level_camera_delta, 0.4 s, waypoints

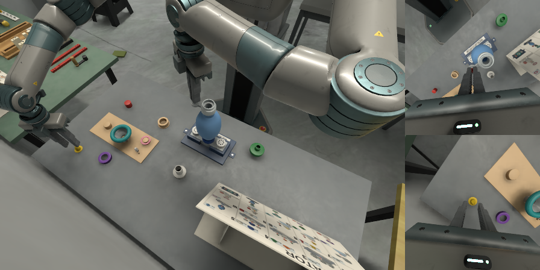R -535 659 366, 0 100 0, 100 0 3, 34. L -34 461 418, 0 100 0, 47 0 -88, 6. Base. Camera 713, -2 86 52, 100 2 0

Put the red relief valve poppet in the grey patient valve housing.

R500500500 L500501500500500500515 B500500500
